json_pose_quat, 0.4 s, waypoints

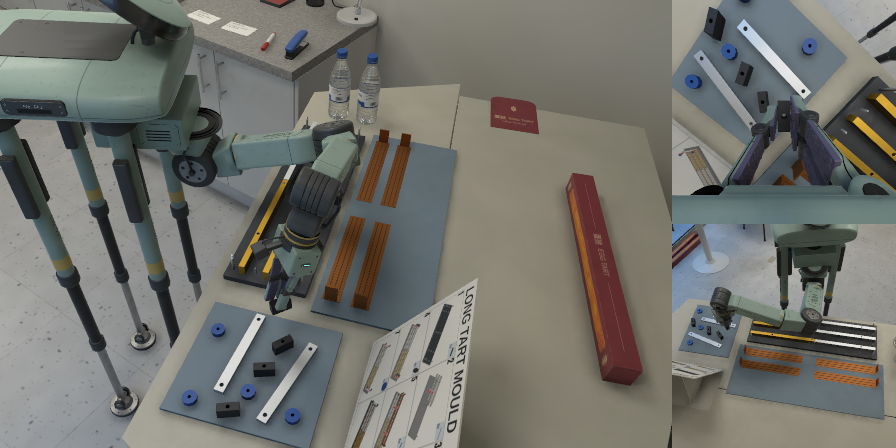R 453 -445 118, -25 -14 -96, -43 90 -2, 15. Base. Camera 509 -1084 933, 5 72 -69, 100 -1 5
{"arm": {"position": [0.453, -0.445, 0.118], "rotation": [0.139, 0.216, -0.965, 0.040], "gripper": 0.015}, "base": [0.000, 0.000, 0.000]}

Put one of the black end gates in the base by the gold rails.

{"arm": {"position": [0.404, -0.339, 0.117], "rotation": [0.120, -0.037, -0.992, -0.004], "gripper": 0.000}}
